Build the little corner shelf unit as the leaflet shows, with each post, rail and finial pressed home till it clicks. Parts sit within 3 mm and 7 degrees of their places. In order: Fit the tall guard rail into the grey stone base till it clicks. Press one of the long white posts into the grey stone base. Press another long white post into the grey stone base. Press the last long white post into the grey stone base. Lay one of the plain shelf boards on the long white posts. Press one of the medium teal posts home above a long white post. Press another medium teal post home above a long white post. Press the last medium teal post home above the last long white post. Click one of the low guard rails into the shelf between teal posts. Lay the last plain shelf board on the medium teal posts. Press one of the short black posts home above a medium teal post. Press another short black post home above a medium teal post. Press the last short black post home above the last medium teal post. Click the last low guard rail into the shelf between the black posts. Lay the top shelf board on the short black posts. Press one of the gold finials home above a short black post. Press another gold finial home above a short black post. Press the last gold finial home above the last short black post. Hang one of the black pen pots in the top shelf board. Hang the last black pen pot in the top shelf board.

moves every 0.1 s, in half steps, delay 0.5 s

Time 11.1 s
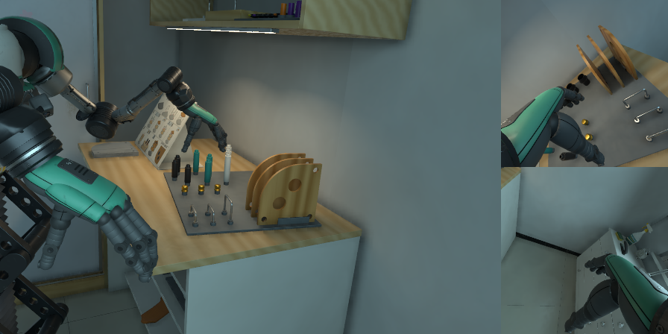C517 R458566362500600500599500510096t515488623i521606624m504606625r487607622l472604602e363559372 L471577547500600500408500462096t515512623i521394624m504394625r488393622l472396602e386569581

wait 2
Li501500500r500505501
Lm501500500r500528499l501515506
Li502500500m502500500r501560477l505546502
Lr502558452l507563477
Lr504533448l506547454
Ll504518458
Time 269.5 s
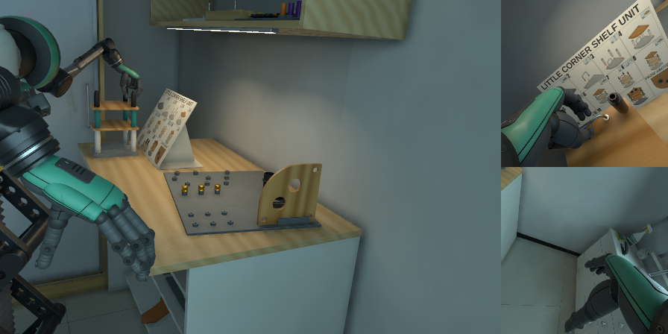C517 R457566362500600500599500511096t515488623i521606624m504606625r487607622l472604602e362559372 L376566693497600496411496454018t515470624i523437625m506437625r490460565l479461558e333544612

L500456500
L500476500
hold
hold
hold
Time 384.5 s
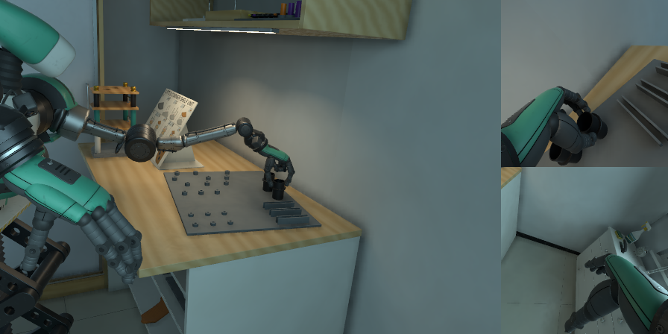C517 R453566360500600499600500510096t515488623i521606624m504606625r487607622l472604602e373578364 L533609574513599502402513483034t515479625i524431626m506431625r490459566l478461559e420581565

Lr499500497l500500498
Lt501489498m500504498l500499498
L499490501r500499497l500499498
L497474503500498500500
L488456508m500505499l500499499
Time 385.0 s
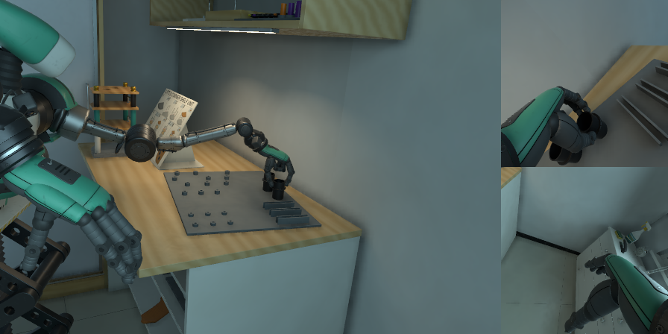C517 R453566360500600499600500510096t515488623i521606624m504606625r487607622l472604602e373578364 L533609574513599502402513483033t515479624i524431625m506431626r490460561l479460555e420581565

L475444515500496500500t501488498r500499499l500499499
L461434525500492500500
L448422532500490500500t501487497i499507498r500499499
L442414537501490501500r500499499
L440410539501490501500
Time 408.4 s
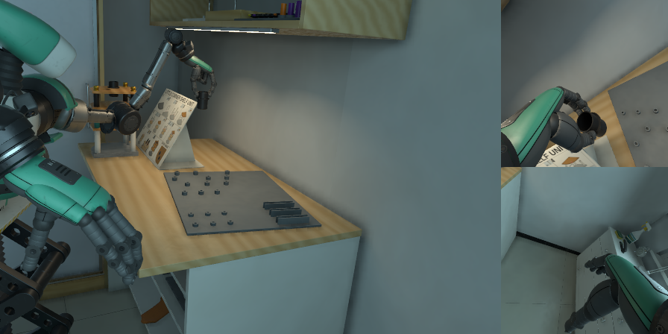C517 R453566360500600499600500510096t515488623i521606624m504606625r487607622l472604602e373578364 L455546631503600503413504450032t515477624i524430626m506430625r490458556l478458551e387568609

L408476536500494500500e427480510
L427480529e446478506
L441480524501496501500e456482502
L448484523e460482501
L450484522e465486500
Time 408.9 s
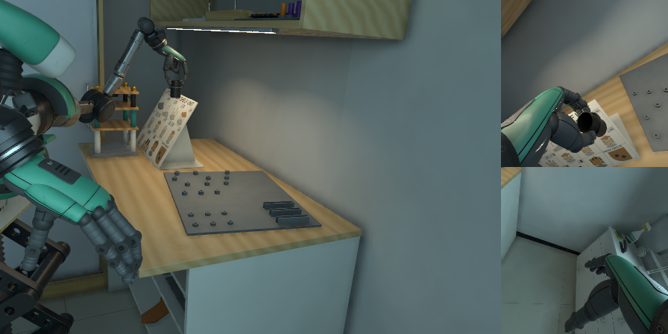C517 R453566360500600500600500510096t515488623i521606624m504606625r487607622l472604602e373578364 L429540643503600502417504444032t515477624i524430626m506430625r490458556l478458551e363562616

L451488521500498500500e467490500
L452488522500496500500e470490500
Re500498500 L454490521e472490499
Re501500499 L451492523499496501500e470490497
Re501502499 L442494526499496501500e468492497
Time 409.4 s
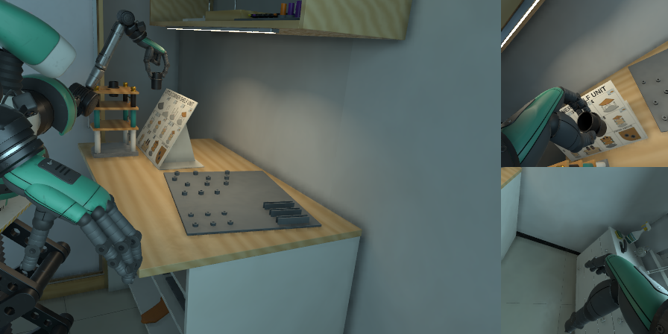C517 R453566360500600500600500510096t515488623i521606624m504606625r487607622l472604602e373578364 L411535651503600502419504441032t515477624i524430626m506430625r490458556l478458551e351559617

Re499500499 L436492531500496500500e466492496
L424492535500496500500e462492491
L408498541500494500500e458494490
L396502547500492500500e457496488
L392510551501490501500e462504488
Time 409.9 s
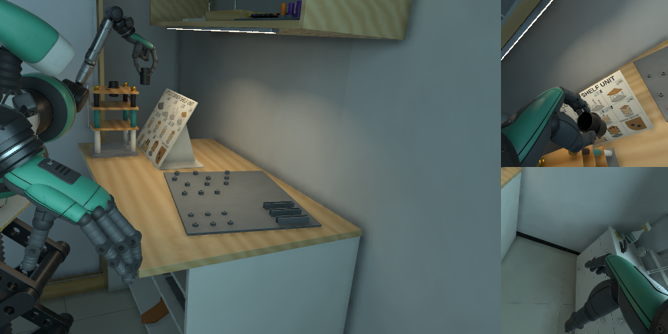C517 R453566360500600499600500510096t515488623i521606624m504606625r487607622l472604602e372578364 L397533657503600502422503438032t515477624i524430626m506430625r490458556l478458551e344556616

L396514549501492501500e469502490
L402516547500492500500e472502490
L418522538500494500500e475508490
L450530522503496500500e480520494
L481532509e487528495
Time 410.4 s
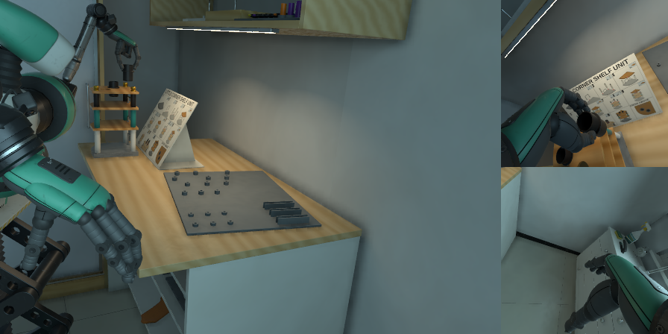C517 R453566360500600499600500510096t515488623i521606624m504606625r487607622l472604602e372578364 L375532667503600502425503434032t515477624i524430626m506430625r490458556l478458551e334555614

L499520501
hold
Lt502488498
hold
hold
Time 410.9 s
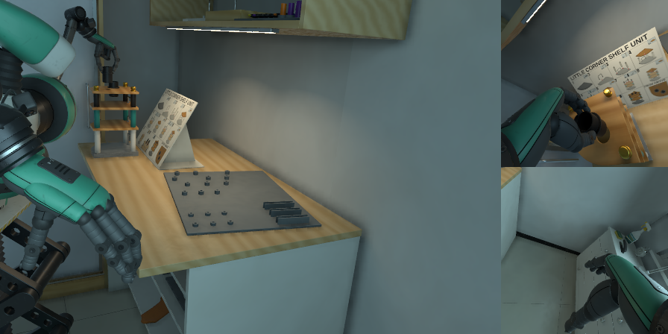C517 R453566360500600499600500510096t515488623i521606624m504606625r487607622l472604602e372578364 L355538675503600503428504430032t515477624i524430626m506430625r490458556l478458551e329559612

hold
hold
hold
hold
L493512501496500498500
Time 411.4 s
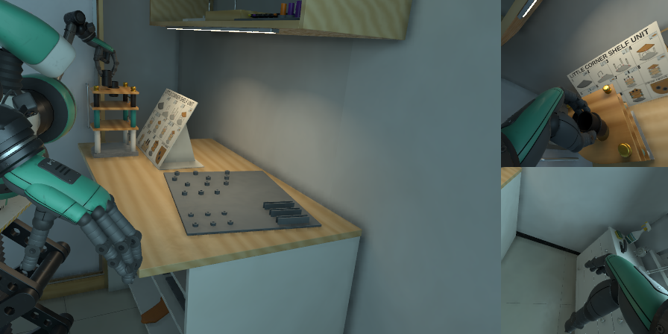C517 R453566360500600499600500510096t515488623i521606624m504606625r487607622l472604602e372577364 L356540675502600503428504430032t516477624i524430626m506431625r490458556l478458551e328559612

L489522502493500498500
L490524504
L496518501
L500514500
L500514500
L500508500t500488497
hold
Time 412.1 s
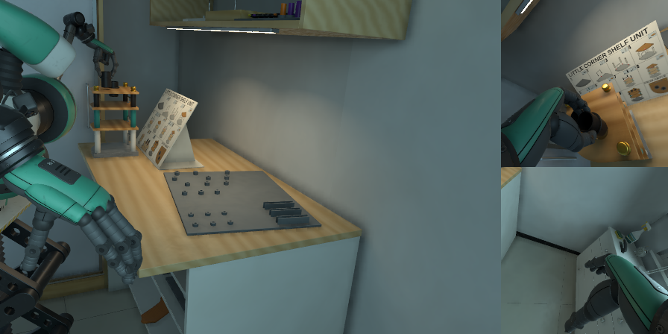C517 R453566360500600499600500510096t515488623i521606624m504606625r487607622l472604602e372577364 L354542675503600500429502430032t516477624i524430626m506431625r490458556l478458551e327561612

hold
hold
hold
L500514500
L500530500
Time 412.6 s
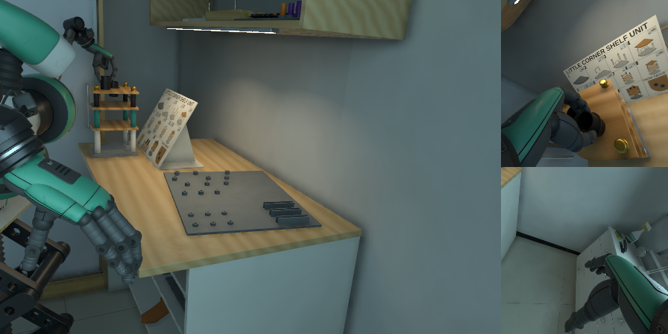C517 R453566360500600499600500510096t515488623i521606624m504606625r487607622l472604602e372577364 L354546675503600500428502430032t516477624i524430626m506431625r490458556l478458551e326563611

L499536499
L499530499
L500518500
hold
hold
hold
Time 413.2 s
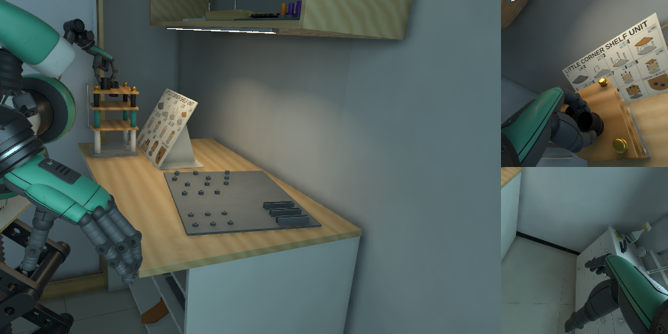C517 R453566360500600499600500510096t515488623i521606624m504606625r487607622l472604602e372577364 L354550675503600500428502430032t516477624i524430626m506431625r490458556l478458551e323566610

Lt500491499i500505499m500504499
Lt500497500i500502500m500501500
L500500500t500501500i500499500m500499500
Lt500501500i500498500
Lt500502500i500498500m500498500
Lt500502500i500497500m500497500
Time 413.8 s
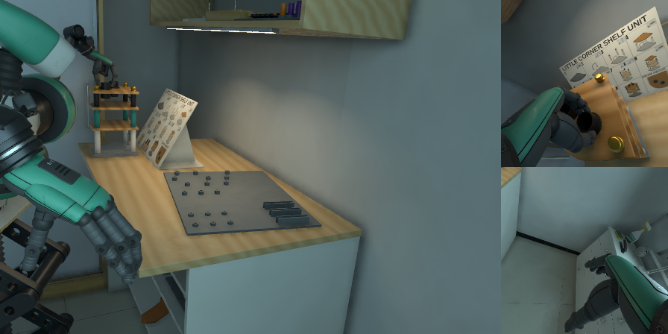C517 R453566360500600499600500510096t515488623i521606624m504606625r487607622l472604602e372577364 L354552675503600500428502430035t516479624i524430626m506430625r490458556l478458551e322568609

Lt500505500i500493500m500494500r500501502l500501501
Lt500509500i500489500m500490500r500503503
Lt500507500r500502506l501502505
Lt499504500i500496500l501501504
Lm500498500r500500503l501501506
Lr500500502
Lr500500502l500501504
Lr500500502l500500502
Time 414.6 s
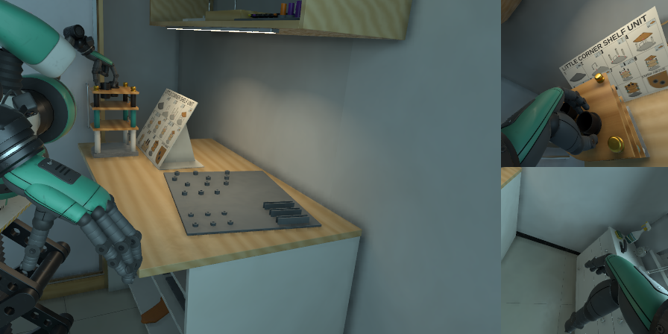C517 R453566360500600499600500510096t515488623i521606624m504606625r487607622l472604602e372577364 L354553675503600500428502430053t516487625i524419626m506420625r490460559l478460553e322568609

Lr500500502l500500501
Lr500500502
hold
hold
L500482500
L499464496
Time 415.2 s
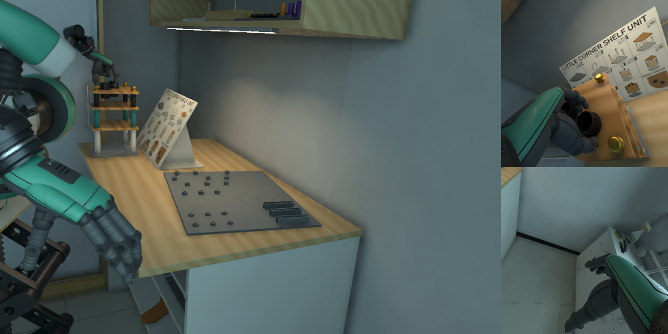C517 R453566360500600499600500510096t515488623i521606624m504606625r487607622l472604602e372577364 L354553675503600500428502430056t515489625i524418626m506418625r490460565l479461560e322568609

L493454474
Re500500500 L487456450e487488495
L479462427e457490480
L475470417e435492465
L475478417e432494459
L478482425497500500500e444492462
L484484441e460492471
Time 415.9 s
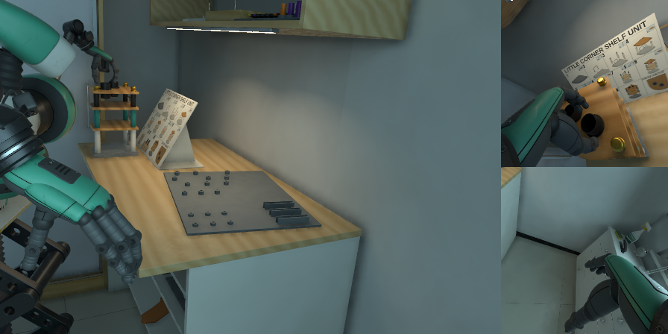C517 R453566360500600499600500510096t515488623i521606624m504606625r487607622l472604602e372577364 L353546672503600500428502430056t515489625i524418626m506418625r490460566l479461560e323564610

L489490461e473494479
L495494480e482494487
Le490496493
L499500499
hold
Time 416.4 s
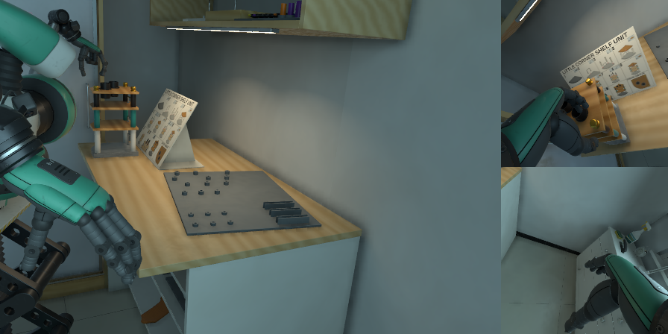C517 R453566360500600499600500510096t515488623i521606624m504606625r487607622l472604602e372577364 L348539653503600501429503430056t515489625i524418626m506418625r490460566l479461560e309563601

L500500500
R499494499 L499494501
R497478500501500499500e510492505 L497482500e498486504
R497460500e511476506 L494464500500500497500e493470504
R497444500500500497500e508458506 L496450498e493456507
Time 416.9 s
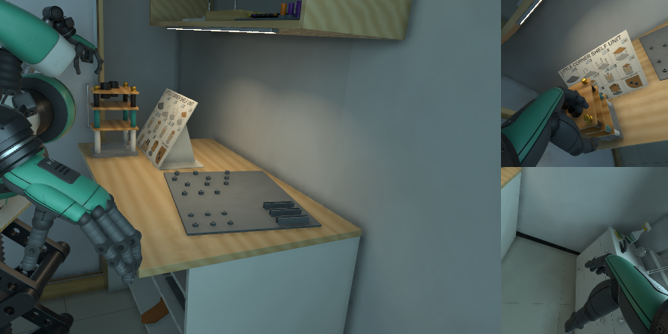C517 R453566360500600499600500510096t515488623i521606624m504606625r487607622l472604602e372577364 L347538649503600500429502430056t515489625i524418626m506418625r490460566l479461560e307562599

R497442500e506450503 L496444498e495448510
R499448501e503452503 L500448500e495452507
R503456500e500456503 L503454500e495454507
R503464500e500460503 L504458502e494458505
R503466500e501462504 L503462500e496460504
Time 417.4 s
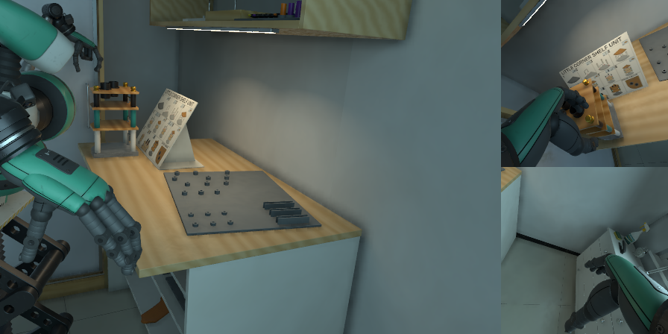C517 R453560360500600500600499510096t515488623i521606624m504606625r487607622l472604602e374573365 L347533649504600500429503430056t515489625i524418626m506418625r490460566l479461560e306556600

R503474500499500501500e501470507 L503470500500500503500e490466501
R503488500e502482509 L504484499e492478500
Re504496507
hold
hold
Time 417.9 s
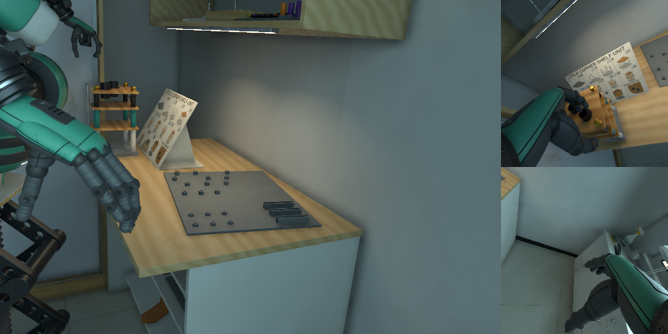C517 R453548360501600500600499510096t515488623i521606624m504606625r487607622l472604602e374561366 L346520649504600500429503430056t515489625i524418626m506418625r490460566l479461560e305545602

hold
hold
hold
hold
hold
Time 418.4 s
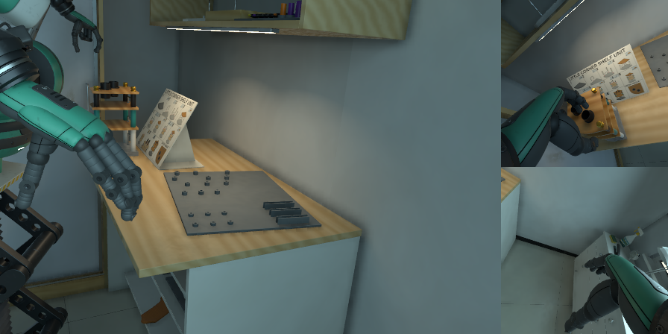C517 R453546360500600499600500510096t515488623i521606624m504606625r487607622l472604602e375559367 L347518649503600500429502430056t515489625i524418626m506418625r490460566l479461560e304542602

hold
hold
hold
hold
hold
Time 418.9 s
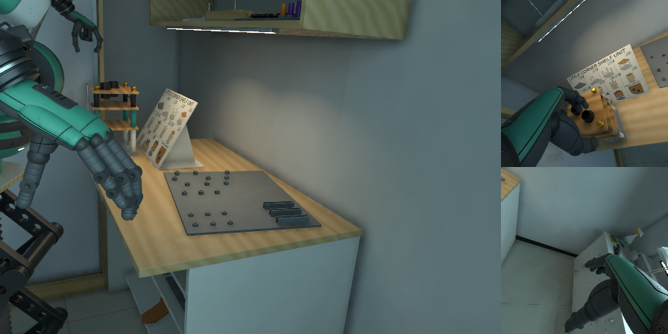C517 R453546360500600499600500510096t515488623i521606624m504606625r487607622l472604602e375559367 L347518649503600500429502430056t515489625i524418626m506418625r490460566l479461560e304542602

hold
hold
hold
hold
hold
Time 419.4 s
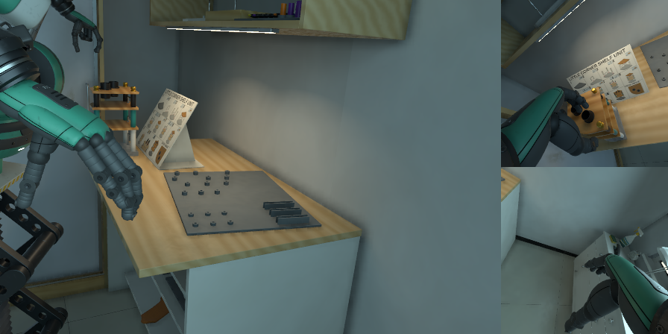C517 R453546360500600499600500510096t515488623i521606624m504606625r487607622l472604602e375559367 L347518649503600500429502430056t515489625i524418626m506418625r490460566l479461560e304542602

done
